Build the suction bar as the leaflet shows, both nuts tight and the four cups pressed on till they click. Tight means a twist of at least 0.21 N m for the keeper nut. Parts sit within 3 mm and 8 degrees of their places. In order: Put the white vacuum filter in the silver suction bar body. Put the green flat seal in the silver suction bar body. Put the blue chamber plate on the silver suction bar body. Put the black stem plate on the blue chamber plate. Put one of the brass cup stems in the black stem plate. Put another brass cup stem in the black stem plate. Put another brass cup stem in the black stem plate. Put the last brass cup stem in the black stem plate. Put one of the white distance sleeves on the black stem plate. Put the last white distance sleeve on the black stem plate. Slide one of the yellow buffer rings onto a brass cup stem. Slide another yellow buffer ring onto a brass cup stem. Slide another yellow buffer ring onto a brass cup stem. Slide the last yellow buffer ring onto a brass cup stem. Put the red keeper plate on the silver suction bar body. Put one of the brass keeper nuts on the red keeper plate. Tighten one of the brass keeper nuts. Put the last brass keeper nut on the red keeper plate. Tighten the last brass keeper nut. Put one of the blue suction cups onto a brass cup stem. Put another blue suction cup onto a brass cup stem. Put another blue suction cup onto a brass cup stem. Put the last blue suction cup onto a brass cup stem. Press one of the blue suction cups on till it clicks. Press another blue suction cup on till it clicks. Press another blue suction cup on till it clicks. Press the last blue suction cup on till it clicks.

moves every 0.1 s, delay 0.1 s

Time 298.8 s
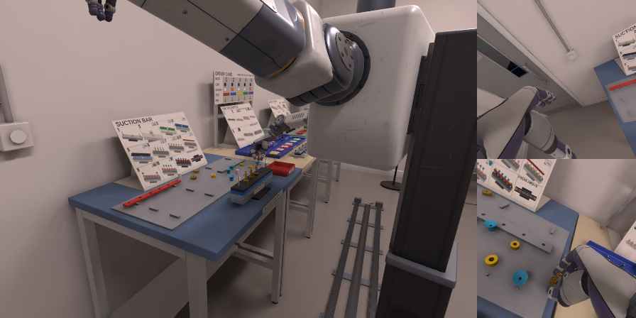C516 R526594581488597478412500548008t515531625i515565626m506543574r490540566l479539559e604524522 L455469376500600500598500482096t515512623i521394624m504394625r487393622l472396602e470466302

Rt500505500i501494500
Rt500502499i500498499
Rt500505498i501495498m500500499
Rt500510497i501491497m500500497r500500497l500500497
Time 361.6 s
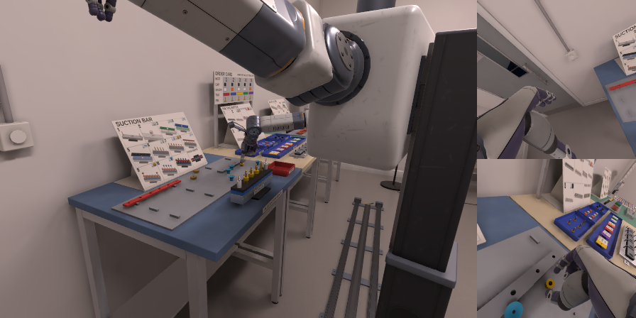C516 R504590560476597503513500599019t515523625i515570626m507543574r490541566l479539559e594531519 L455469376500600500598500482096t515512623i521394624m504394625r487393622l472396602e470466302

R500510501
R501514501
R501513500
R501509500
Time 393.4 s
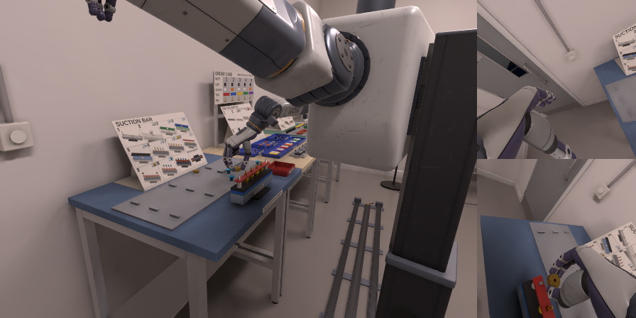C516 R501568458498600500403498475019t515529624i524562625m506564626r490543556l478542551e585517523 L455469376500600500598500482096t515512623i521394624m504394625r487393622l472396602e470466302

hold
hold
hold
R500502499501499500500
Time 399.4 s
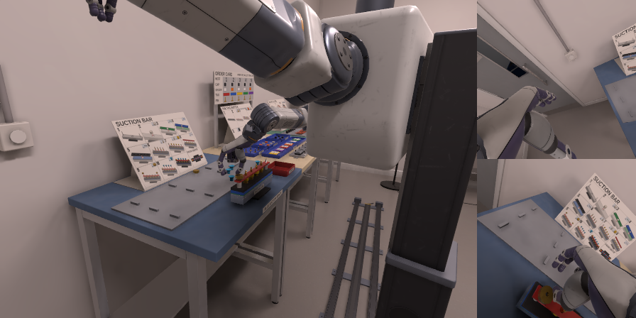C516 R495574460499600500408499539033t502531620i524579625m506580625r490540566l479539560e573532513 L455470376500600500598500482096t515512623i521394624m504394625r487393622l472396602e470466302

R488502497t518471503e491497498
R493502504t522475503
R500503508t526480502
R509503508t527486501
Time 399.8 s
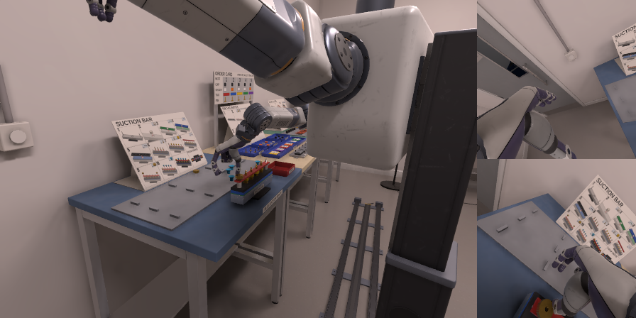C516 R490574461500600500407500537053t499511622i524579625m506580625r490540566l479539560e570530513 L455470376500600500598500482096t515512623i521394624m504394625r487393622l472396602e470466302

R516503504t525489500
R519503496t522492499
R518502487t518493499
R511500481t515498500
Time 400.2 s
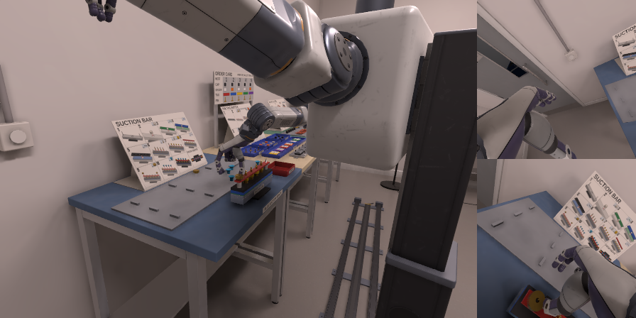C516 R494574465500600500407500537060t516505624i524579625m506580625r490540566l479539560e576530515 L455470376500600500598500482096t515512623i521394624m504394625r487393622l472396602e470466302

R501499479t509505500
R492500484t491511501
R486501491t488511501
R484500500t487509500e487497496
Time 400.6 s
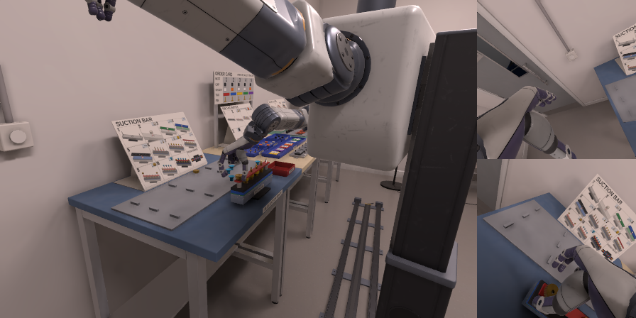C516 R496574457500600500407500538059t528505624i524579625m506580625r490540566l479539560e573533513 L455470375500600500598500482096t515512623i521394624m504394625r487393622l472396602e470466302

R486500508t493505500e494494501
R491500514t494504500
R499500519t494503500
R507500519t491504500
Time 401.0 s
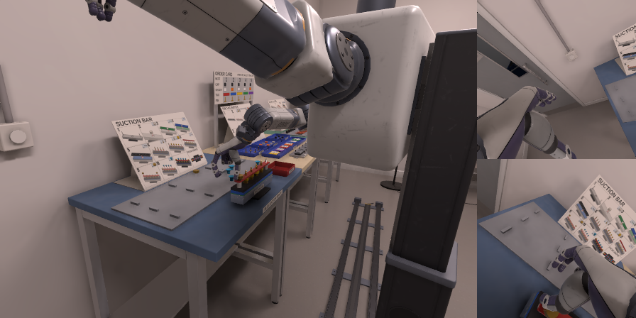C516 R490574458500600499407500538053t521512625i524579625m506580625r490540566l479539560e569531512 L455470375500600500598500482096t515512623i521394624m504394625r487393622l472396602e470466302

R516501515t487502499
R520502504t488496499
R520501493t492491500
R512500484t497490501
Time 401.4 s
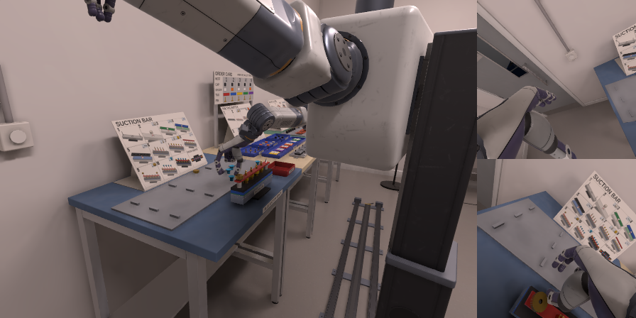C516 R494574464500600500408500539042t511522623i524579625m506580625r490540566l479539560e575530515 L455470376500600500598500482096t515512623i521394624m504394625r487393622l472396602e470466302

R501500481t501493501
R491501484t504496500
R485500491t507499500
R482500499t510504501e487497496
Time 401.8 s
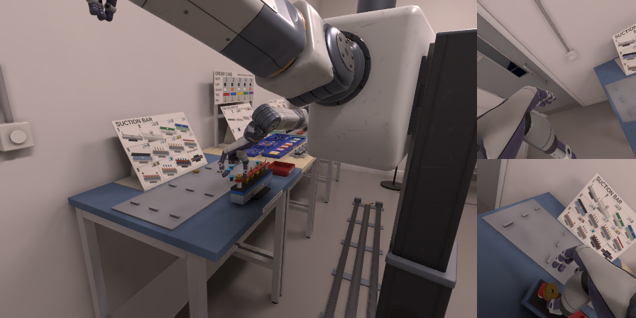C516 R496574458500600500407500538056t505508624i524579625m506580625r490540566l479539560e573533513 L455469376500600500598500482096t515512623i521394624m504394625r487393622l472396602e470466302

R483499508t510510501e493494501
R488500516t506514501
R497500521t500516500
R507500520t495514499
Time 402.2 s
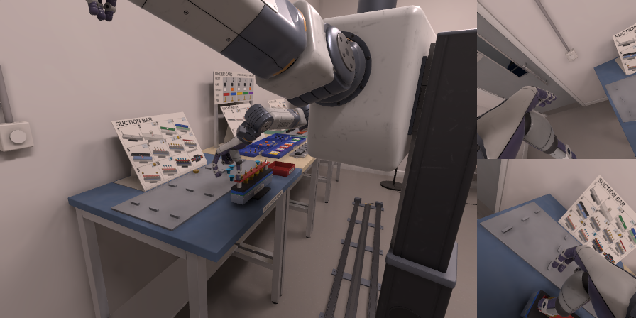C516 R491574458500600499407500538058t522507624i524579625m506580625r490540566l479539560e569531512 L455470375500600500598500482096t515512623i521394624m504394625r487393622l472396602e470466302

R516501514
R520501503t490499500
R518501492t491493501
R514502486t494488502
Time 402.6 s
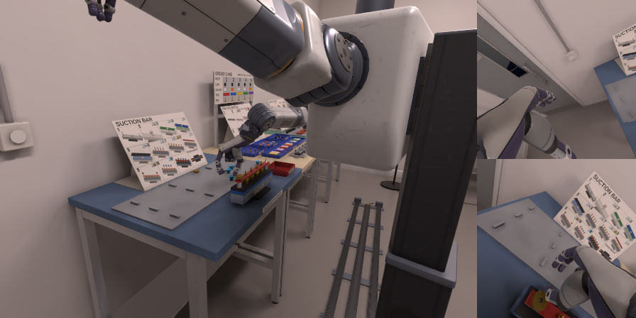C516 R494574464500600500408500539036t517528622i524579625m506580625r490540566l479539560e575531515 L455470376500600500598500482096t515512623i521394624m504394625r487393622l472396602e470466302

R510502485t499484502
R509499487t504484502
R509494491t508489501
R508493496t506496501
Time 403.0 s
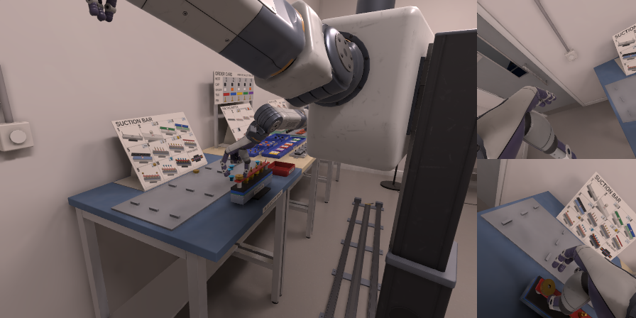C516 R499574459500600500407500538050t509514624i524579625m506580625r490540566l479539560e576532514 L455470376500600500598500482096t515512623i521394624m504394625r487393622l472396602e470466302

Rt503502500
Rt501504500
hold
Rt500502500
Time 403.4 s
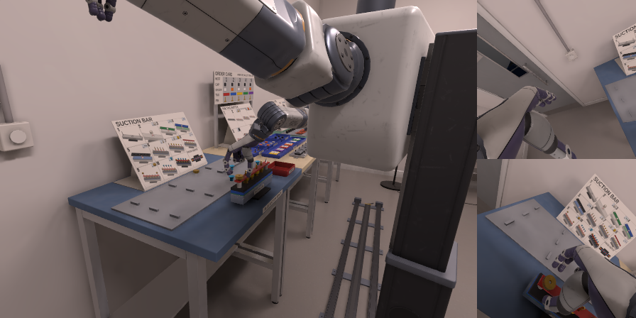C516 R501572458500600500408500538052t515512624i524579625m506580625r490540566l479539560e576532514 L455469376500600500598500482096t515512623i521394624m504394625r487393622l472396602e470466302

hold
R498504500e499498500
R496507501
R493506500
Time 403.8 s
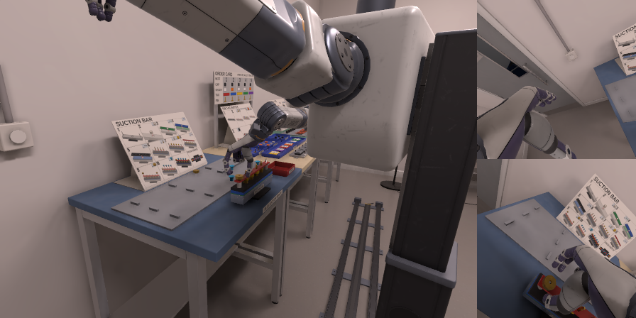C516 R501573458500600500408500538050t515514624i524579625m506580625r490540566l479539560e576532514 L455469376500600500598500482096t515512623i521394624m504394625r487393622l472396602e470466302

R490503497
R485500495
R481500496
R480500502
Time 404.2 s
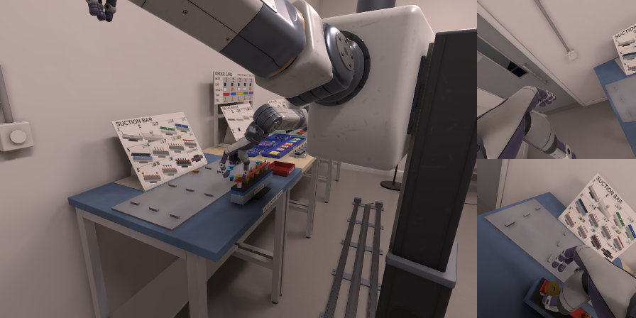C516 R497574457500600500407500538053t515512625i524579625m506580625r490540566l479539560e573532513 L455469376500600500598500482096t515512623i521394624m504394625r487393622l472396602e470466302

R482500509t500507500
R489500517t499509500
R497500521t496510499
R508500520t492508499
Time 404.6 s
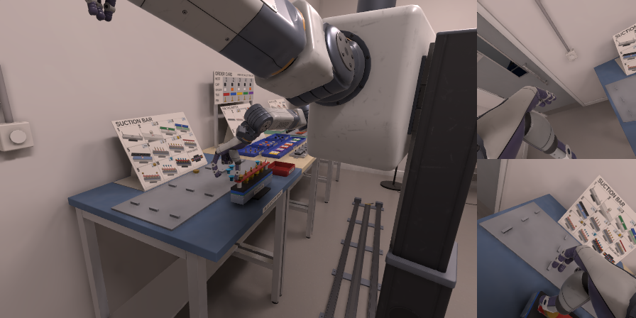C516 R490574458500600499407500538053t521511625i524579625m506580625r490540566l479539560e570532512 L455470375500600500598500482096t515512623i521394624m504394625r487393622l472396602e470466302

R516501513t490502499
R520501502t494498500e514497507
R517501493t497495501
R509500485t499494501
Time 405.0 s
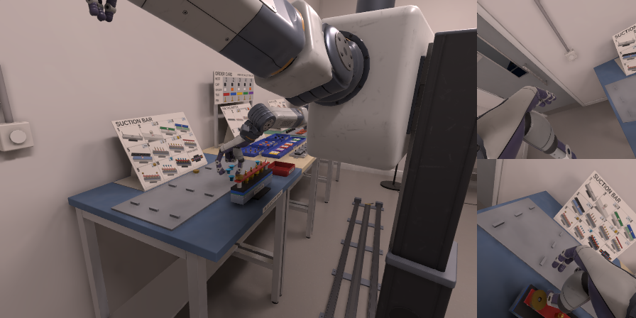C516 R495574464500600500408500538043t512522623i524579625m506580625r490540566l479539560e576531515 L455469376500600500598500482096t515512623i521394624m504394625r487393622l472396602e470466302

R502500482t502494501
R499500481t505495501
R499499483t510497501
R500496486t511501501
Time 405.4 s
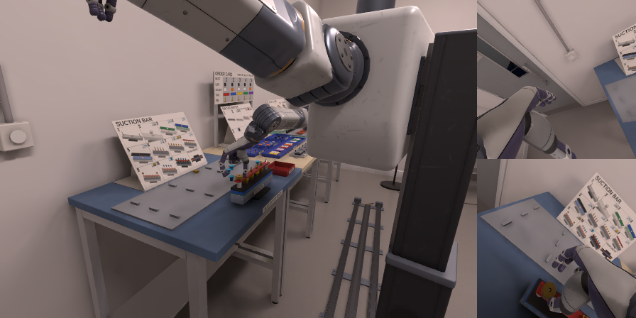C516 R497574459500600500407500538053t506512624i524579625m506580625r490540566l479539560e574532514 L455469376500600500598500482096t515512623i521394624m504394625r487393622l472396602e470466302

R502493490t507503500
Rt501502500
R502498499
hold
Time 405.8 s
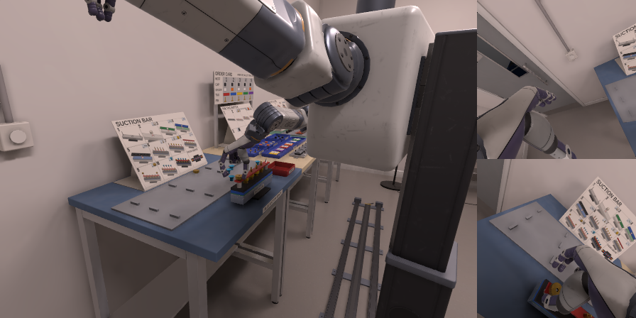C516 R498572454500600500407500538051t517513625i524579625m506580625r490540566l479539560e571533512 L455470375500600500598500482096t515512623i521394624m504394625r487393622l472396602e470466302

hold
hold
R499492500t500503499i499498500m500498499
R501486501499497500500t500512499i499494500m500494499r500500498l500500498
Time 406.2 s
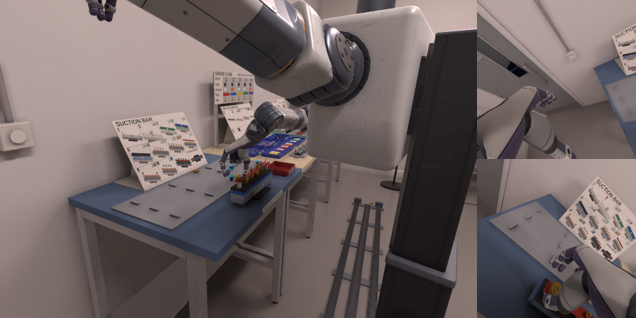C516 R498572454500600500408500538050t516514625i524579625m506580625r490540566l479539560e571533512 L455469376500600500598500482096t515512623i521394624m504394625r487393622l472396602e470466302

R508489507495482501500t500505500i499498500m500497500r500500499l500500499
R514497512491465502500t500513498i500493499m500493499r500500498l500500498e555476528
R513500511492455502500t499496500i500501500m500501500r500500501l500500501e551470526
R506501506495453501500
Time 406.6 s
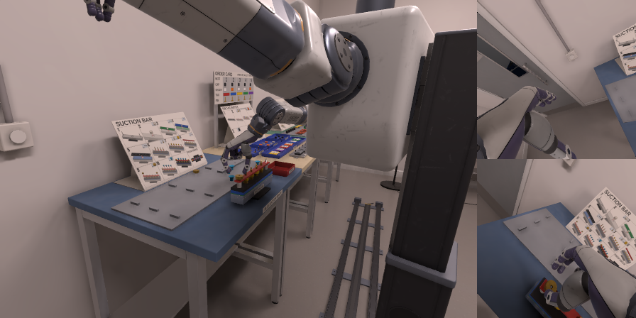C516 R500569456500600494401501515037t516523624i523575625m506575625r490540565l479539558e581528518 L455470375500600500598500482096t515512623i521394624m504394625r487393622l472396602e470466302

R499507501498453500500m500503501
R496511500499455500500t500499501i500498501m500498501e493477506
R497512500499457501500t501506500i500498500m500498500e485479503
R498510501499457501500t500502500m500498500
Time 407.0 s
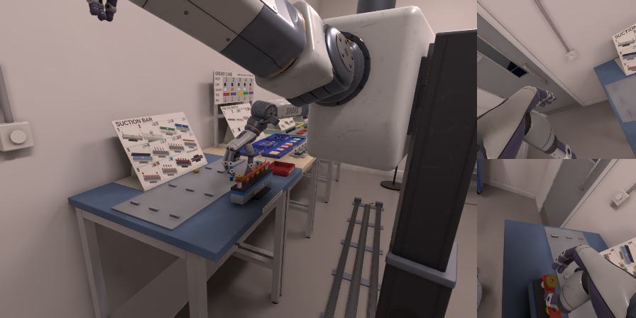C516 R502571457506600492412501453042t515518624i523576625m506576625r490540566l479539559e586517523 L455469376500600500598500482096t515512623i521394624m504394625r487393622l472396602e470466302

R499508501499456500500i500499500
R499504500500454500500
R498501499500453500500
R498500498500452500500i500498500m500499500
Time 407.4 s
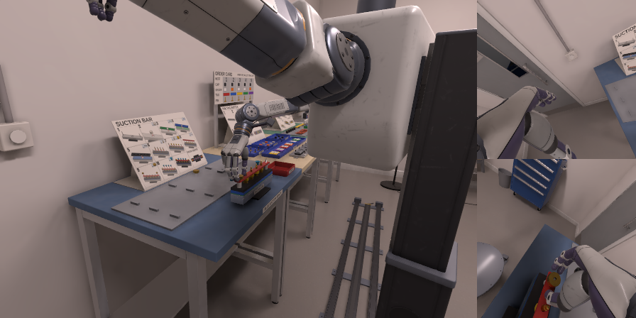C516 R502575458509600496455500411038t515521624i523574626m506574625r490540566l479539559e576516521 L455469376500600500598500482096t515512623i521394624m504394625r487393622l472396602e470466302

R499499498499463500500t500504500i500494500m500495500e468500487
R500499500500482500500
R501500501t500504500i500494500m500495500
R501500501500499500500t500504500i500494500m500495500
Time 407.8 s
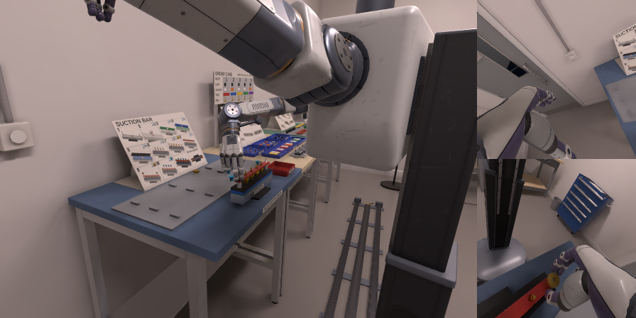C516 R501574457510600500503500400031t515523624i523569626m506570625r490540566l479539559e565516516 L455470375500600500598500482096t515512623i521394624m504394625r487393622l472396602e470466302

Ri500494500m500495500
Rt500504500i500499499m500498500
Rt500504500i500500499m500501500
Rt500504500
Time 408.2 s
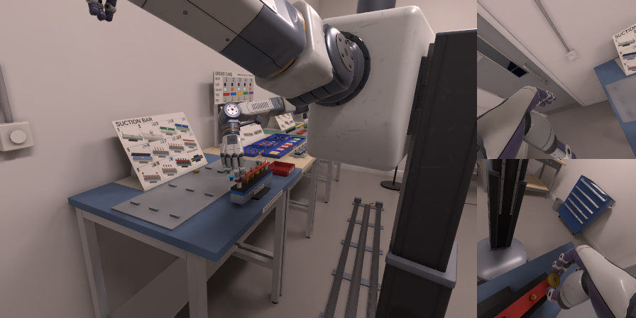C516 R501574457510600500504499400023t515527624i524565626m506566626r490540566l479539559e564516516 L455469376500600500598500482096t515512623i521394624m504394625r487393622l472396602e470466302

Rt500504499i500495499m500496499
Rt501513496i499490498m499491497r500500498l500500498
Rt502522492i498485496m499486495r500500497l501500497
Rt503524491i497485495m499486494
